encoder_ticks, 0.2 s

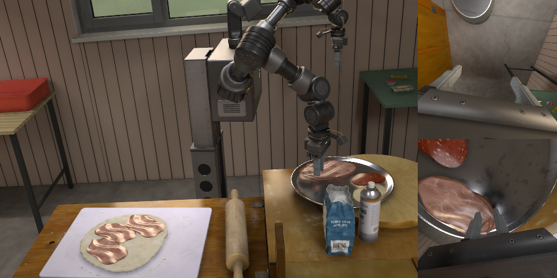R joints -23 134 -7 117 -41 20 -28, 393 -519 174, 0 0 -100, -31 -95 0, 27. L joints 139 36 -125 110 -75 35 157, 478 296 308, 0 0 -100, 0 100 0, 110. Torso joints 767. Base. Camera 378 -1934 978, -22 88 -43, 98 20 -9
1785,3572,1968,3381,1585,2280,1725,27,3630,2457,631,3302,1199,2444,3835,110,767,0,0,2048

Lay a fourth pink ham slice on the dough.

1776,3565,1969,3366,1592,2286,1710,27,3629,2457,631,3301,1199,2445,3835,110,767,0,0,2048
